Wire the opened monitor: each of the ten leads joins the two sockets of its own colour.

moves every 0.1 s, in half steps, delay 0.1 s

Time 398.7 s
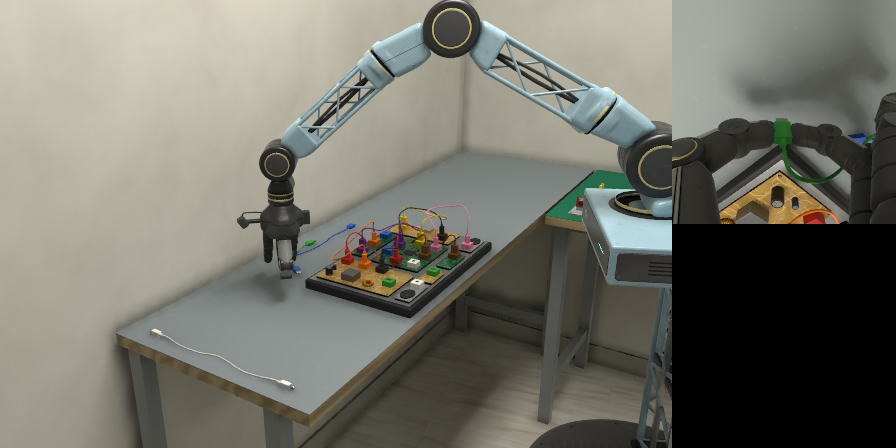C521 R468673622499600500483500599010t500481657i530604673m500514660r470601674e561534616

Ri500508494r500520486
Ri500508494r500514488
Ri500508494
Ri500508494
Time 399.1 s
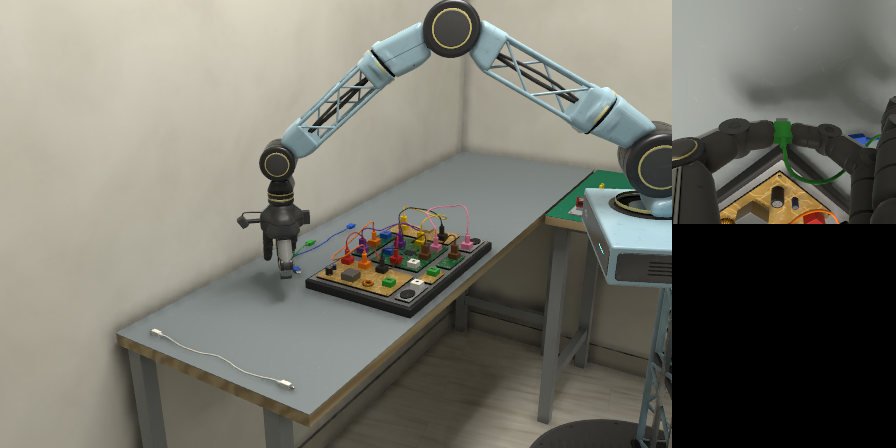C521 R468673622499600500483500599010t500481657i530610669m500514660r470621660e561534616

Ri500508494r500506494
hold
hold
R503486508500504500500
R508468516500510500500
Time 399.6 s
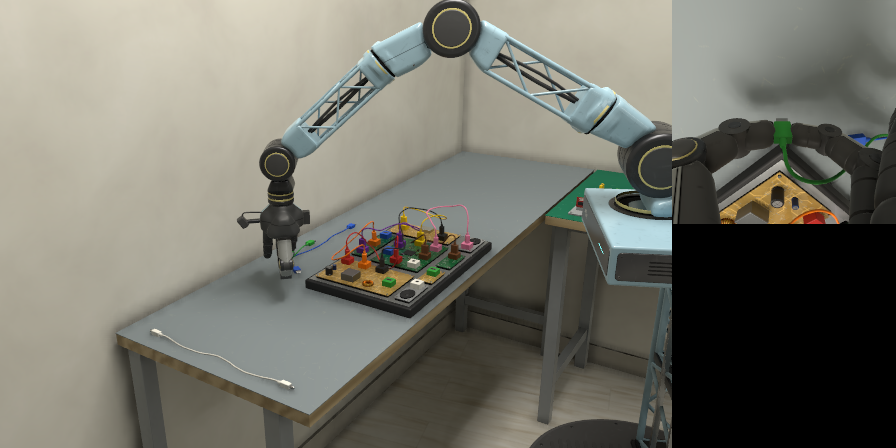C521 R468673622499600500483500599010t500481657i530613666m500514660r470622659e561534616

R517440530500520500500
R523418541499528498500
R530396555499536498500
R535386566499540498500
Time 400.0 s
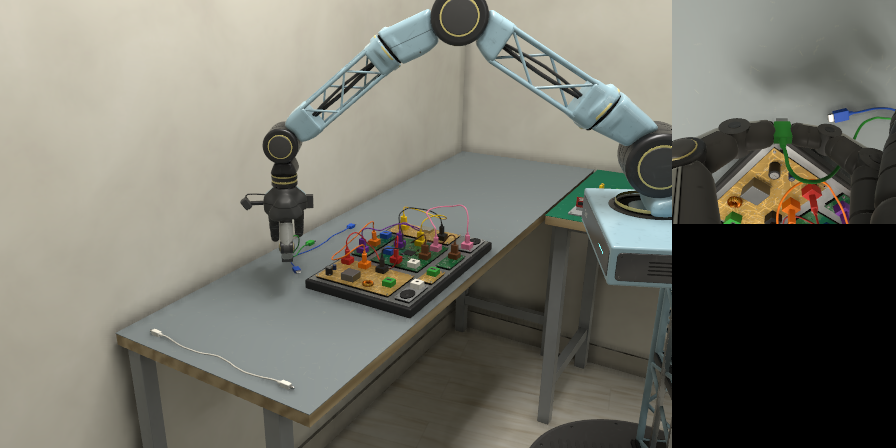C521 R471661628499600500496500600010t500481657i530614666m500514660r470622659e567526616

R543390581499540498500
R547400587499540498500
R551410599499538498500e553456526
R555416604499538498500e553462530
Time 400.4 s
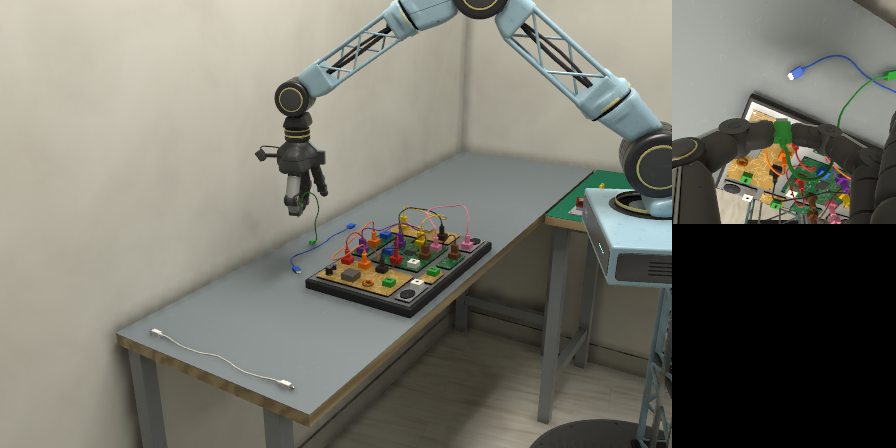C521 R481636646500600500529500596010t500481657i530614666m500514660r470622659e581511620

R557424609499538498500
R556430608500538500500
R553434598500536500500
R546436586499534498500
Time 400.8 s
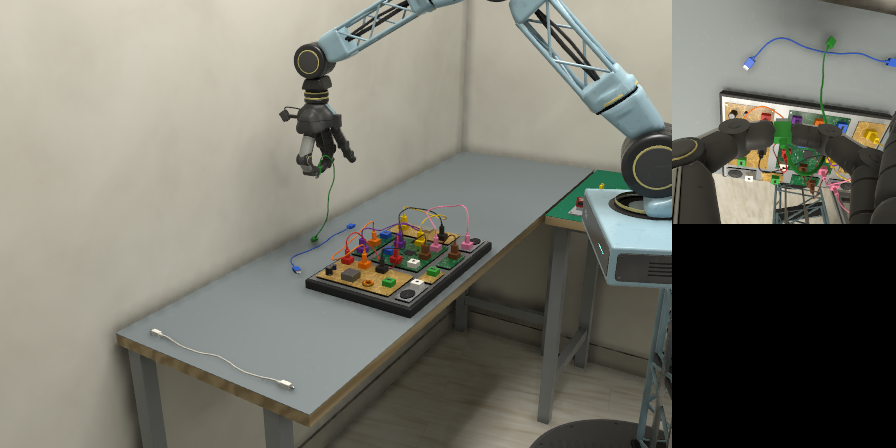C521 R491622666499600500552501586010t500481657i530614666m500514660r470622659e589506624

R532442561501526497500
R519452538501518497500
R510466516500510500500
R502478506500506500500
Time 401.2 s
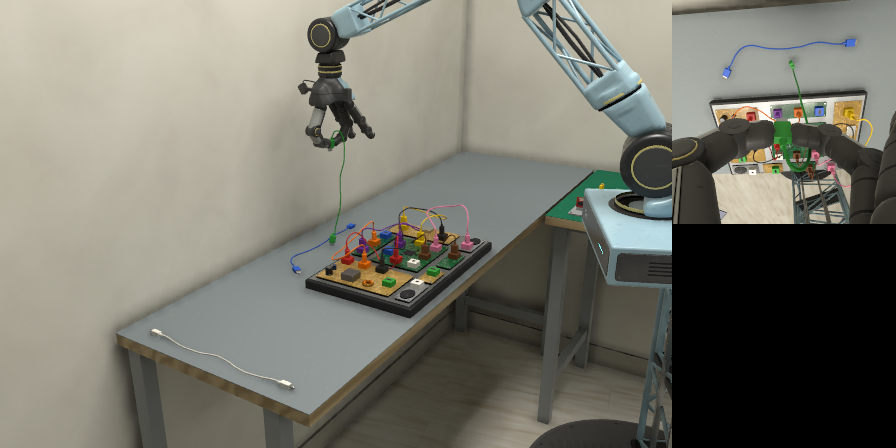C521 R498609681500600500569500573010t500481657i530614666m500514660r470622659e594502627

R500490500
hold
hold
hold
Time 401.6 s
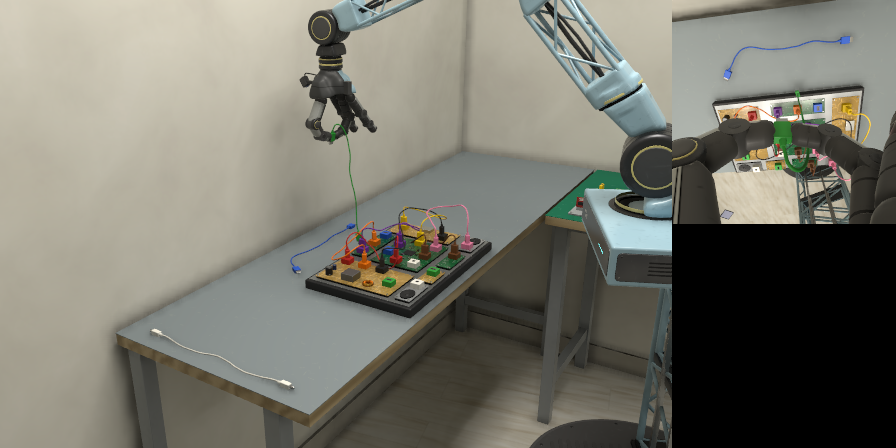C521 R498607681500600500570500572010t500481657i530614666m500514660r470622659e594502626

R499494498
R499484496500502500500
R497472492500504500500
R496464489500506500500
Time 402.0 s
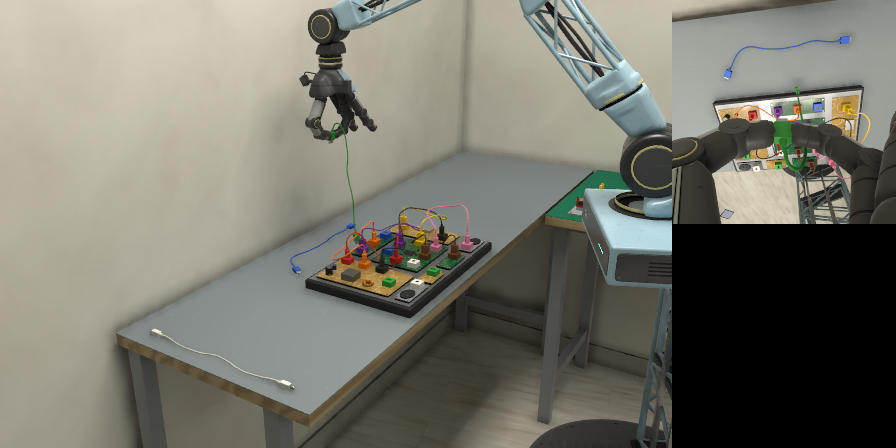C521 R498605681500600500571500571010t500481657i530614666m500514660r470622659e595501626

R493460479500510500500
R487458469500514500500
R482458455500518500500
R476456443500522500500
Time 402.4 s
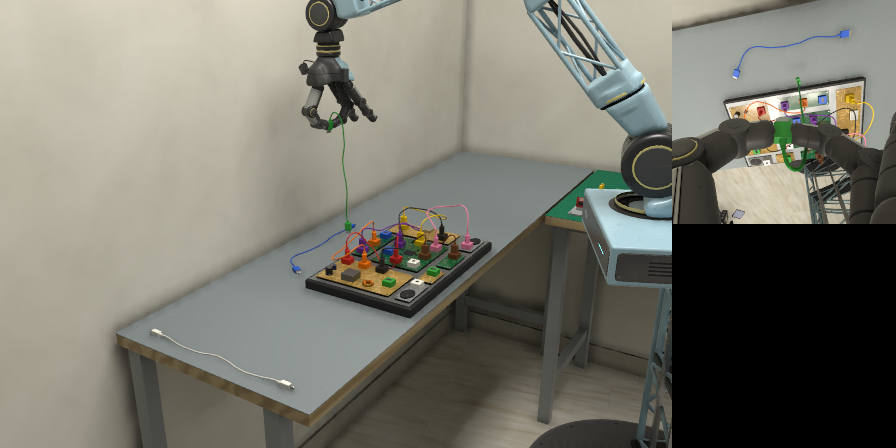C521 R497597676500600500575500566010t500481657i530614666m500514660r470622659e596500623

R472456431500528500500
R468458420500532500500
R463460405500536500500
R458462396499540498500
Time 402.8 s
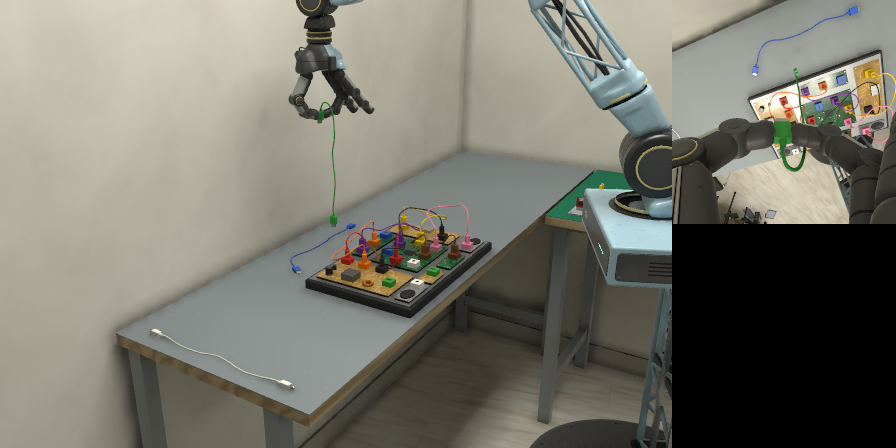C521 R491588662500600500587500550010t500481657i530614666m500514660r470622659e595498615

R451472383499544498500e480506454
R447484377500548500500
R447494370500550500500
R449498370498548501500
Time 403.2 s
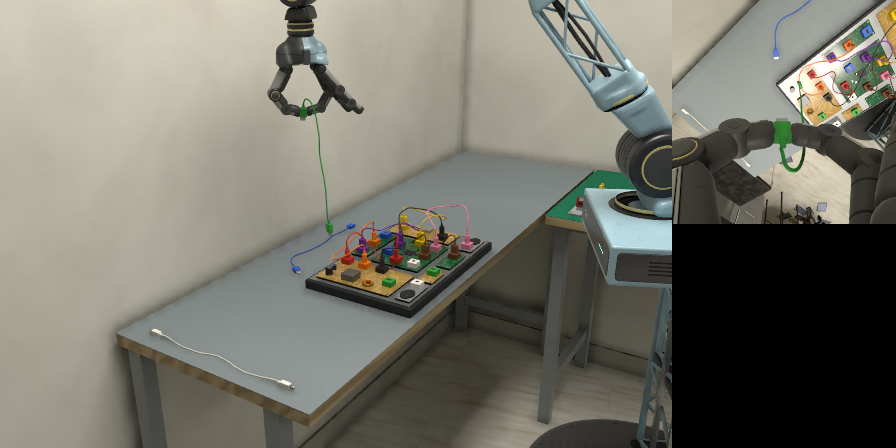C521 R481582638500600501598500519010t500481657i530614666m500514660r470622659e592499605

R460502404498536501500
R476506443500522500500e480514460
R484506465500514500500e481516445
R485506463498512501500e479522427
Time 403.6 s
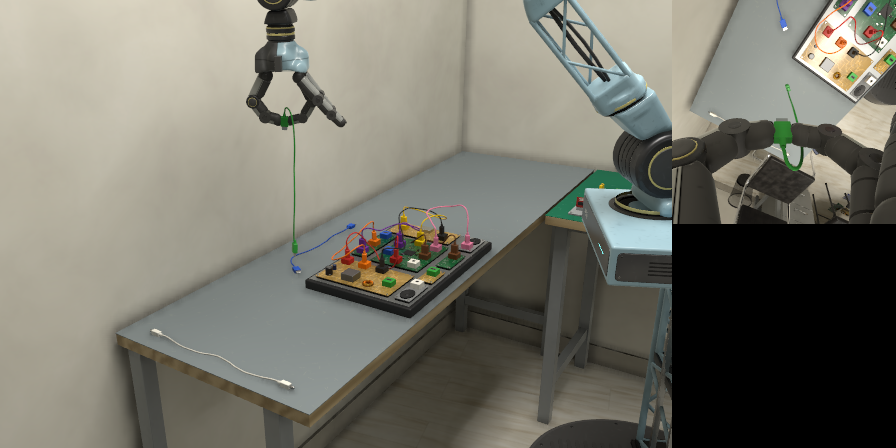C521 R473582617501600501600499492010t500481657i530614666m500514660r470622659e586503594

R484504461498512501500e477528421
R485504463500514500500e475534420
R486506465500514500500e473538421
R484510461500514500500e473544421
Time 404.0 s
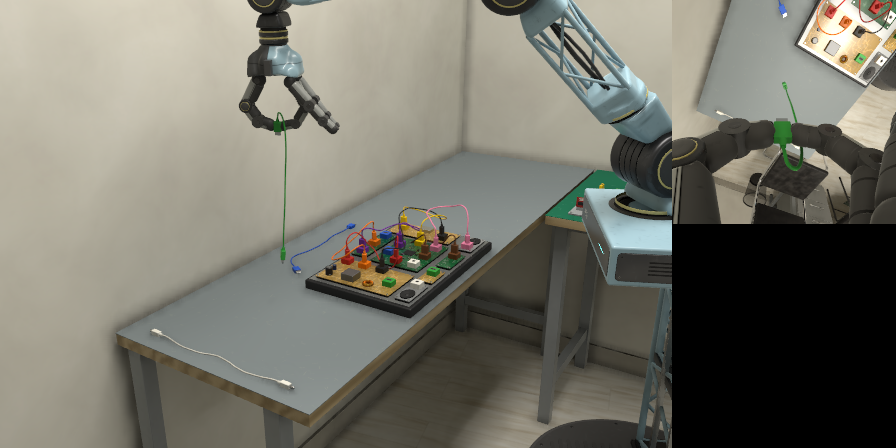C521 R470583609500600500598500481010t500481657i530614666m500514660r470622659e580510574

R485510463500512500500e471550423
R486512465500512500500e470558426
R484512465500512500500e468566426
R486512465500514500500e464576428
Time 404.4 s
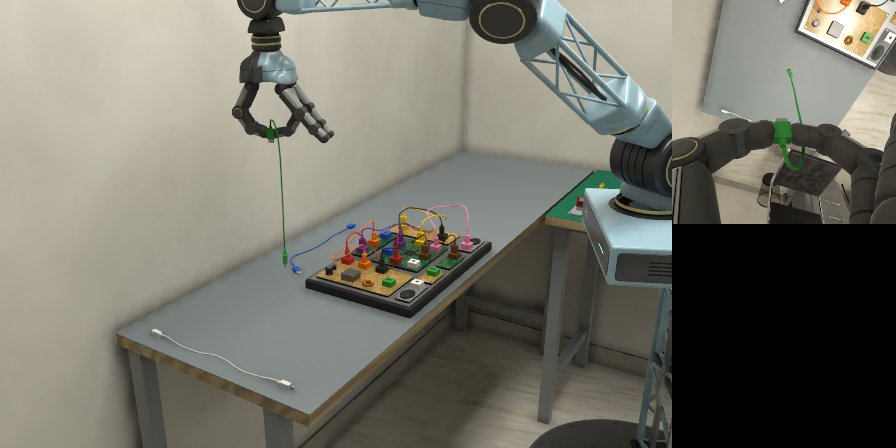C521 R467585601500600500596500473010t500481657i530614666m500514660r470622659e576519562

R486512467500512500500e465584434
R489512474500508500500e470574451
R492510484500506500500e476556468
R496508489500506500500e480544477
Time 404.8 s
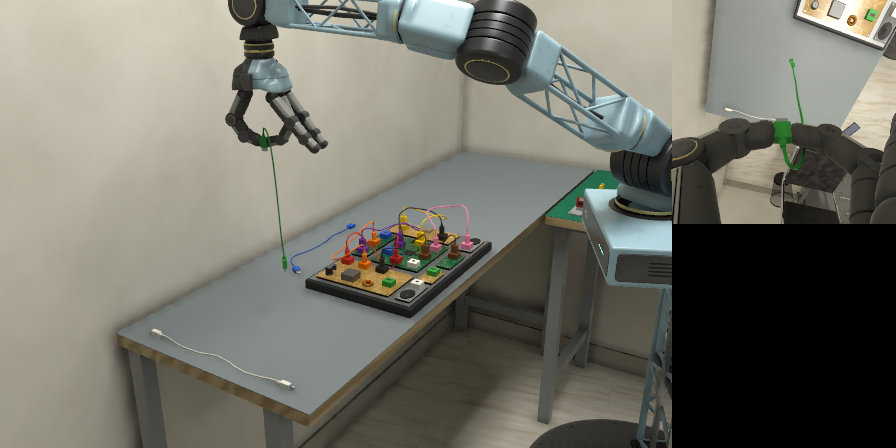C521 R464588594500600500594500465010t500481657i530614666m500514660r470622659e569535548

R497510491499506498500e478552480
R494510489499506498500e475560483
R494510487500504500500e476564481
R497508491500504500500e473574484
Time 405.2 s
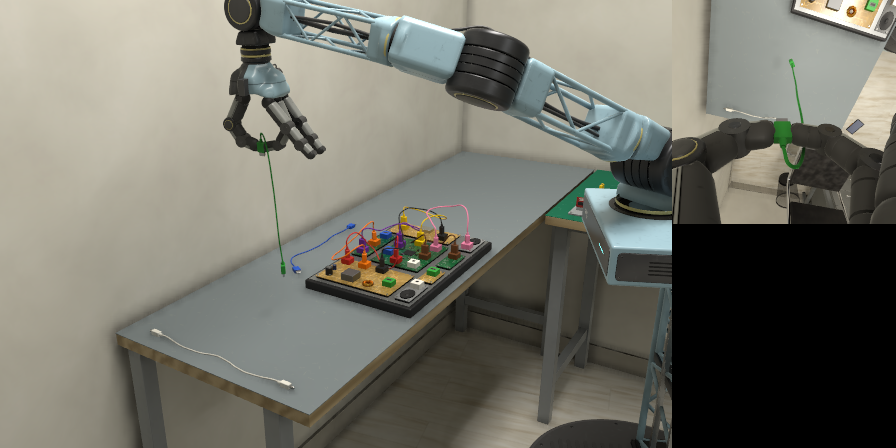C521 R463589591500600500592500460010t500481657i530614666m500514660r470622659e563549542

R499508496498506501500e467592490
R496510493e462606500
R497510486500500500500e469594502
R500508487e480554505
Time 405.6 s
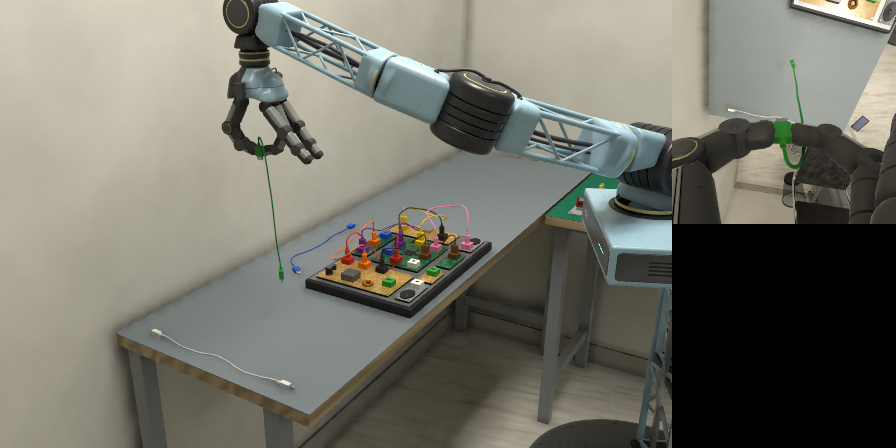C521 R462591589500600500590501457010t500481657i530614666m500514660r470622659e557569540

hold
hold
hold
hold
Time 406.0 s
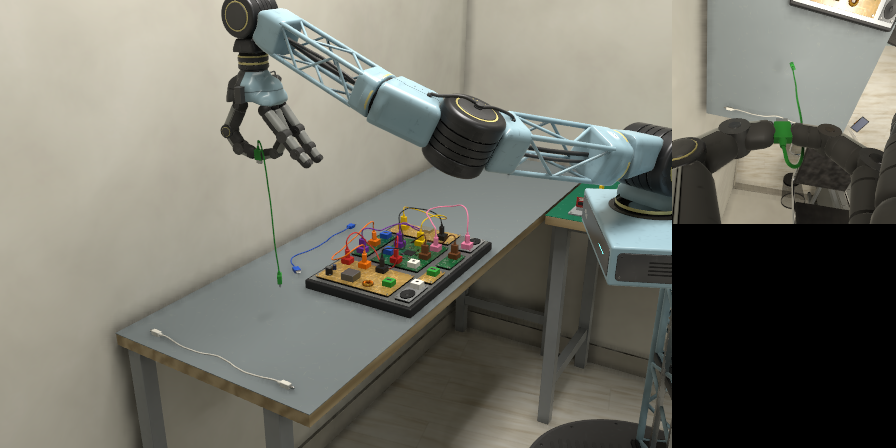C521 R462592588500600501591500458010t500481657i530614666m500514660r470622659e556571541

hold
hold
hold
hold
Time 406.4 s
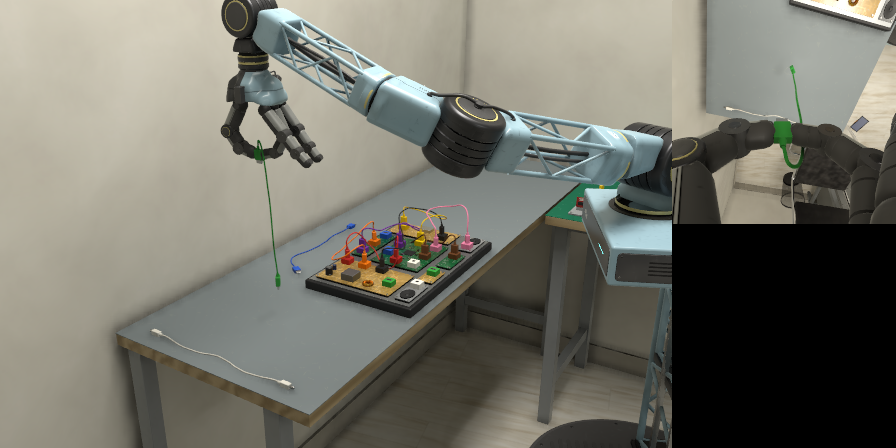C521 R462592588500600500591500458010t500481657i530615666m500514660r470622659e556571541

hold
hold
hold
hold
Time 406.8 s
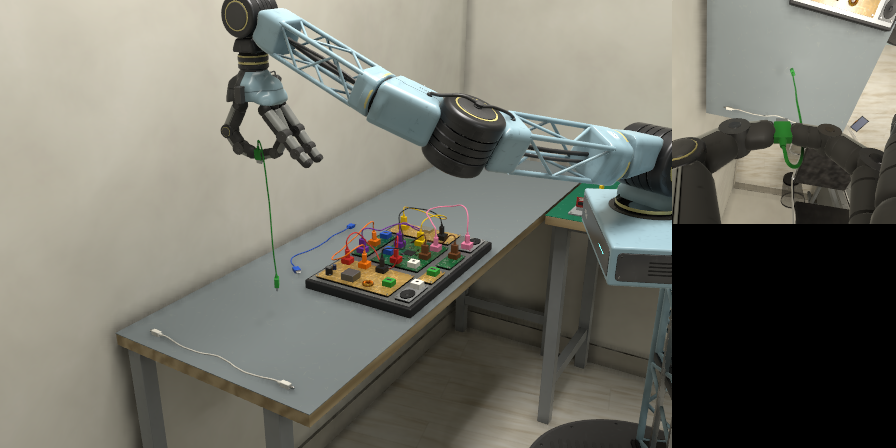C521 R462592588500600500591500458010t500481657i530615666m500514660r470622659e556571541

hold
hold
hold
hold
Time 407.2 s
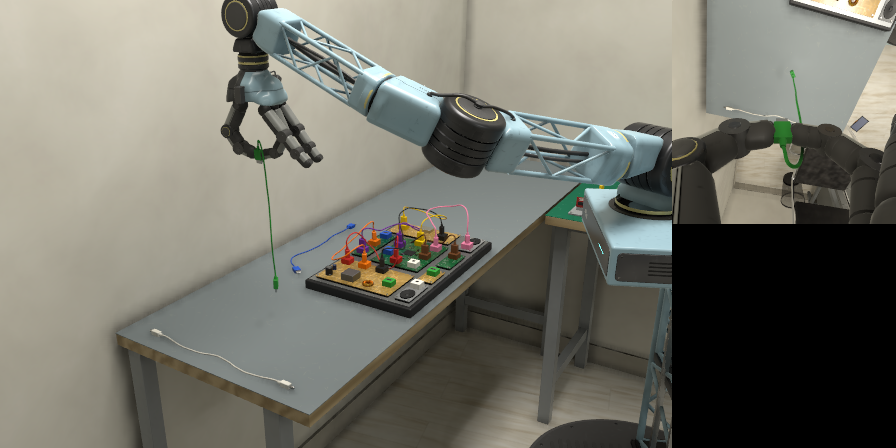C521 R462592588500600500591500458010t500481657i530615666m500514660r470622659e556571541

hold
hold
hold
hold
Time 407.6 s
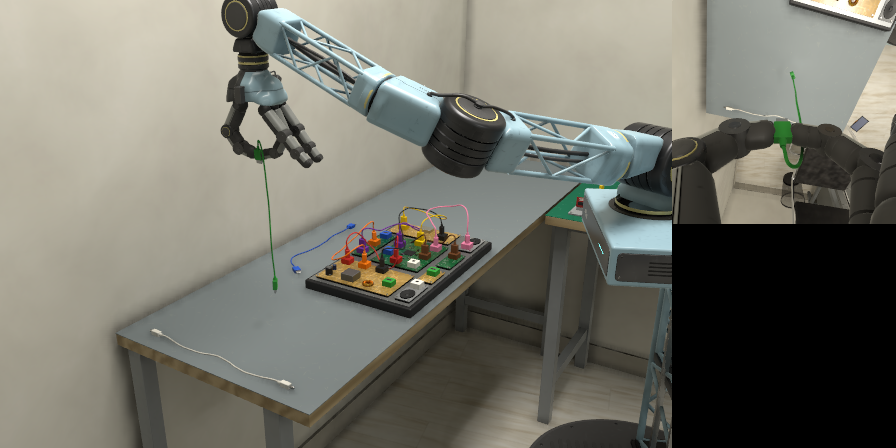C521 R462592588500600500591500458010t500481657i530615666m500514660r470622659e556571541

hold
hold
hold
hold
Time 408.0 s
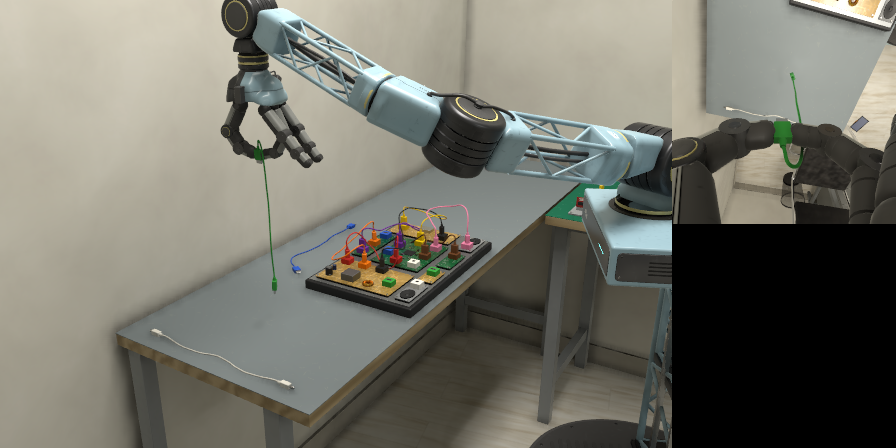C521 R462592588500600500591500458010t500481657i530615666m500514660r470622659e556571541

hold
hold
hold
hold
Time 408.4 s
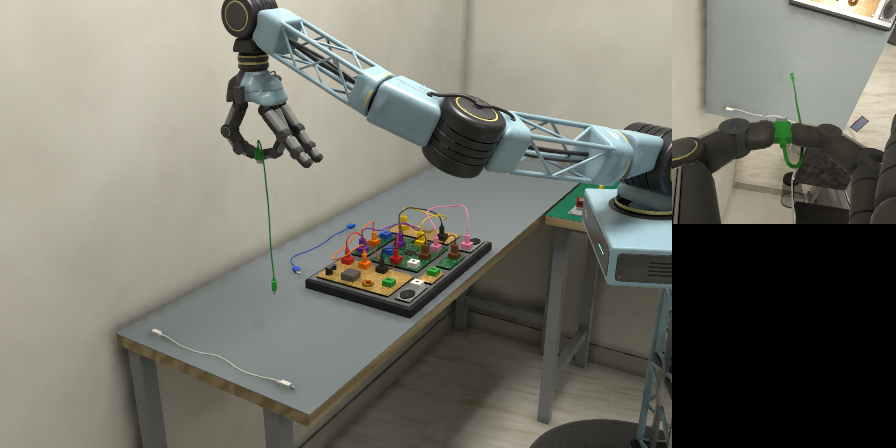C521 R462592588500600500591500458010t500481657i530615666m500514660r470622659e556571541

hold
R499502498
R498508494500498500500e508490491
R497514491500496500500e509488489
R495518487500494500500e510492486
